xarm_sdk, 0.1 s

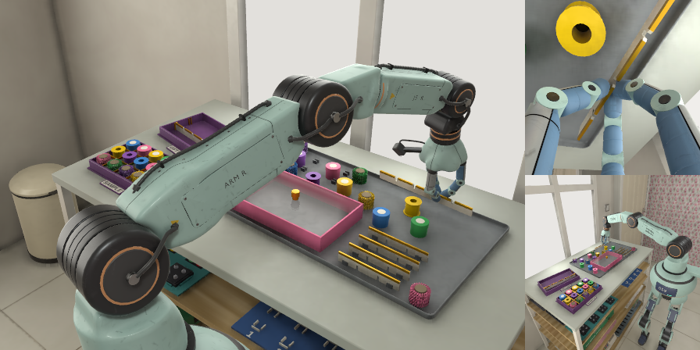R -165 -730 51, 0 -17 -99, -5 -99 16, 2, tips 0 -12 147, 7 4 147, -7 4 147. Base. Camera -580 308 737, 57 -64 -52, -75 -66 -2
arm.set_servo_cartesian([-164.5, -730.3, 50.6, 170.5, -0.7, -2.8])
arm.set_gripper_position(14)
arm.move_thumb(0.0, -11.5, 146.6)
arm.move_index(6.8, 4.2, 146.5)
arm.move_middle(-6.7, 4.4, 146.7)
base.move(0.0, 0.0, 0.0)

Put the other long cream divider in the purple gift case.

arm.set_gripper_position(0)
arm.move_thumb(0.0, 2.5, 139.6)
arm.move_index(-9.2, -4.8, 135.6)
arm.move_middle(10.3, -5.6, 134.7)
